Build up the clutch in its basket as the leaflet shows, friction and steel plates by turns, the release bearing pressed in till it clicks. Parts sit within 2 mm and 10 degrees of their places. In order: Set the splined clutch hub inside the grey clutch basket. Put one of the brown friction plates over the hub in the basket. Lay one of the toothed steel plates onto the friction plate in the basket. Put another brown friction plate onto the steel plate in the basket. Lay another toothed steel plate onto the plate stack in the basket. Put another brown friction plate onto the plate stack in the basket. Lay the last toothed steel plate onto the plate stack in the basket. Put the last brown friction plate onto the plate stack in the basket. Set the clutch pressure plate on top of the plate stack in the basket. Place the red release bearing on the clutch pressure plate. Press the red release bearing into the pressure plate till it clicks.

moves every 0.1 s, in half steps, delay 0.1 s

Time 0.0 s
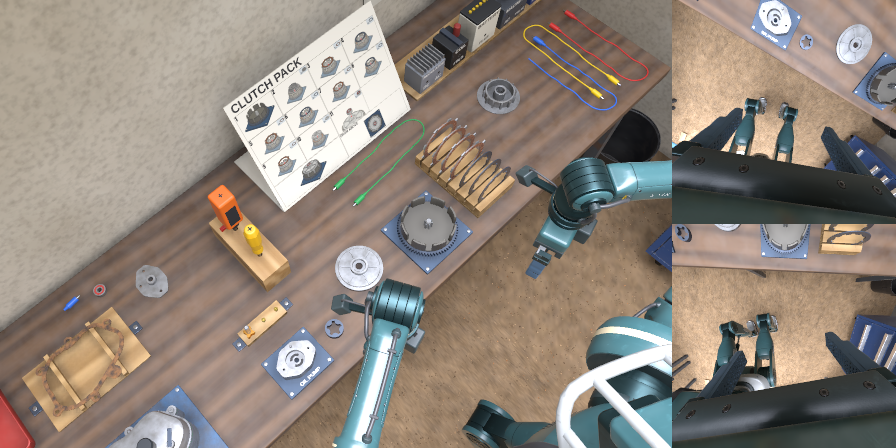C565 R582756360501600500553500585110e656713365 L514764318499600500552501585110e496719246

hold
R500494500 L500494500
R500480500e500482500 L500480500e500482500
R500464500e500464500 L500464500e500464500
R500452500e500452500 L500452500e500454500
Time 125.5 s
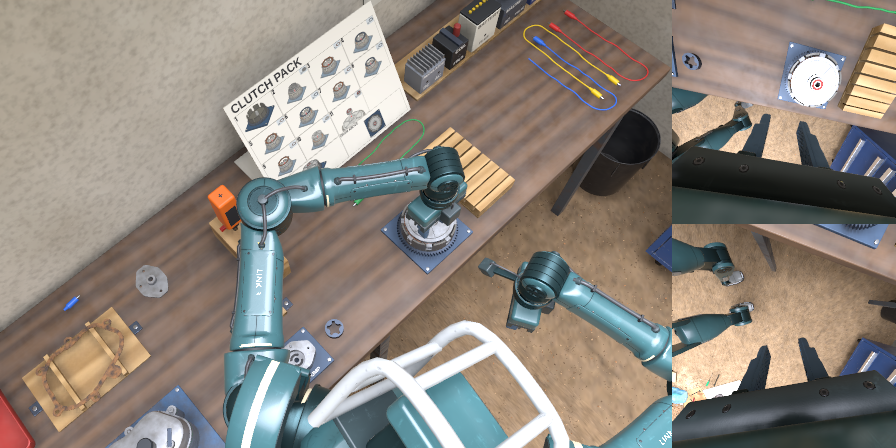C565 R576798341500600501530499595040e635757298 L537785384500600500574500568038e464728366

hold
hold
hold
hold
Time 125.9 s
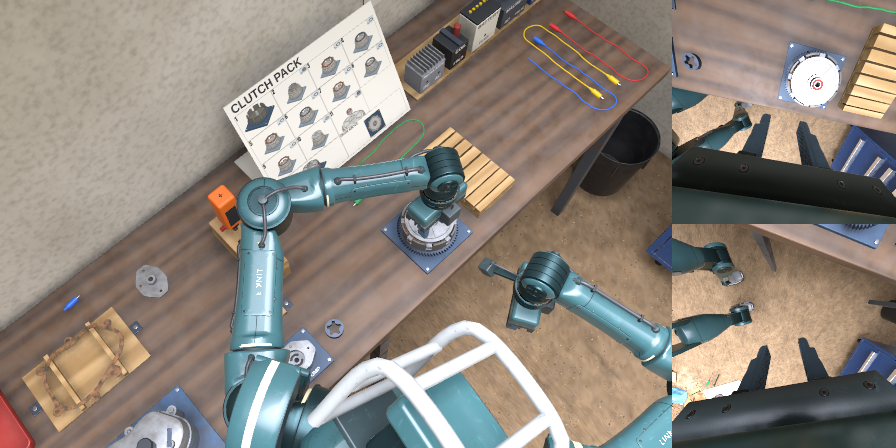C565 R576798341500600501530499595040e635757298 L537785384500600500574500567038e464728366

hold
hold
hold
hold
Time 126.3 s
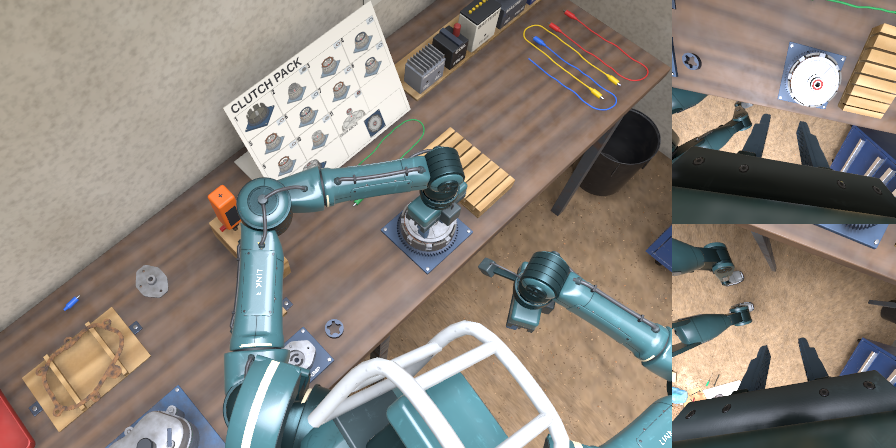C565 R576798341500600501530499595040e635757298 L537785384500600500574500567038e464728366

done
